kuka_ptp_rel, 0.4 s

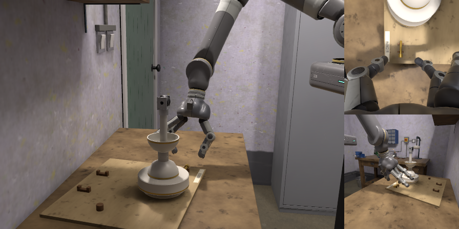R joints 55 56 30 112 -14 19 -3, 545 -147 81, 22 30 -93, 86 -50 5, 71, tips 0 -48 176, 30 125 157, 0 46 178, -30 123 159. Torso joints 916. Camera 856 937 482, -22 -94 -24, -97 23 1

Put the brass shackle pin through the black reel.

PTP_REL {A1 -0.10, A2 0.32, A3 -0.13, A4 -0.14, A5 0.01, A6 -0.21, A7 -0.01}
GRIP(67.2)
SET_thumb({thumb_x 0.0, thumb_y 3.9, thumb_z 0.1})
SET_middle({middle_x 0.0, middle_y -4.2, middle_z 0.0})
